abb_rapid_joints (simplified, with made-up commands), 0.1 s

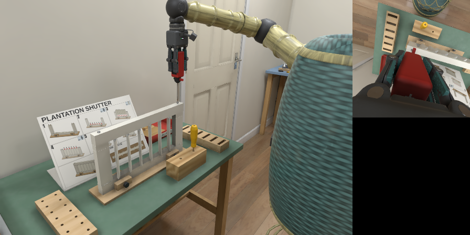R joints 114 51 88 110 110 101 -108, 652 -209 423, -1 -2 -100, 19 98 -2, 42. Torso joints 629. Base. Camera 113 673 623, 48 -78 -39, -85 -53 0
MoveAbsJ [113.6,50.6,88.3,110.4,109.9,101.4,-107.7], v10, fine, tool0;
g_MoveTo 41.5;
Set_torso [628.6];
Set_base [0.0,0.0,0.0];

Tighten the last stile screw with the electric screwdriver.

MoveAbsJ [113.2,50.8,87.9,110.9,109.5,100.8,-107.6], v50, fine, tool0;
g_MoveTo 31.8;
Set_base [0.1,0.0,0.0];
